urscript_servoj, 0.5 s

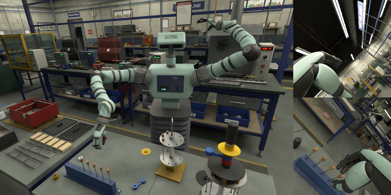R joints 84 73 -93 98 74 -61 91, 563 -333 249, 0 -1 -100, 97 -26 0, 23, tips 12 21 104, 20 57 106, 6 57 106. L joints 117 71 27 120 152 -54 76, -153 207 792, -38 -78 -50, 25 43 -87, 81, tips 13 10 103, 18 -89 104, 3 -90 105. Torso joints 315. Base. Camera 1212 62 812, -90 -19 -39, -19 98 -4
servoj([1.4680, 1.2821, -1.6300, 1.7075, 1.2962, -1.0719, 1.5869]) # right
rq_move(182) # right
set_thumb([0.012, 0.021, 0.104]) # right
set_index([0.020, 0.057, 0.106]) # right
set_middle([0.006, 0.057, 0.106]) # right
servoj([2.0437, 1.2342, 0.4679, 2.0862, 2.6504, -0.9365, 1.3322]) # left
rq_move(0) # left
set_thumb([0.013, 0.010, 0.103]) # left
set_index([0.018, -0.089, 0.104]) # left
set_middle([0.003, -0.090, 0.105]) # left
set_torso([0.315])
set_base([0.000, 0.000, 0.0000])

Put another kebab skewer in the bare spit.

servoj([1.3788, 1.3000, -1.6406, 1.3680, 1.4489, -0.7850, 1.1088]) # right
set_thumb([0.012, 0.021, 0.105]) # right
set_index([0.020, 0.058, 0.106]) # right
set_middle([0.005, 0.057, 0.106]) # right
servoj([2.0414, 1.2340, 0.4706, 2.0879, 2.6505, -0.9361, 1.3332]) # left
set_base([0.000, 0.000, -0.0002])
